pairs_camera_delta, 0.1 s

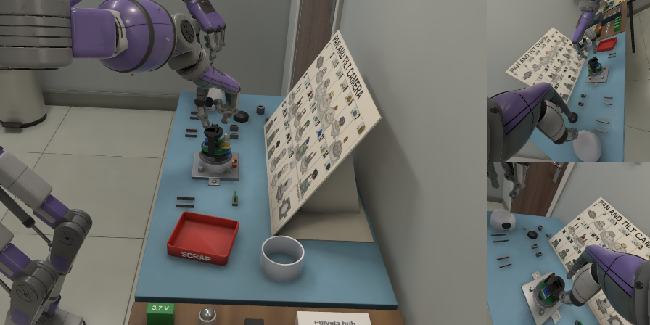R -58 -89 1052, -6 84 54, 86 -23 46, 16, tips 14 25 125, 15 68 126, 6 44 74, -10 40 66. L -97 -268 1269, -5 83 56, -70 -43 57, 14, tips 15 -26 124, 16 -68 126, 6 -43 74, -10 -40 66. Base. Camera 633, 6 -83 -55

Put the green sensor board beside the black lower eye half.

R: position x=+12 y=+16 z=-23 rotation rx=+0.1 ry=+6.3 rz=+4.1 grip=-6 thumb thumb_x=+0 thumb_y=+4 thumb_z=+0 index index_x=+0 index_y=-5 index_z=+0 middle middle_x=+0 middle_y=+0 middle_z=+0 ring ring_x=+0 ring_y=+0 ring_z=+0 | L: position x=+0 y=+0 z=+0 grip=+1 thumb thumb_x=+0 thumb_y=+0 thumb_z=+0 index index_x=+0 index_y=+0 index_z=+0 middle middle_x=+0 middle_y=+0 middle_z=+0 ring ring_x=+0 ring_y=+0 ring_z=-1
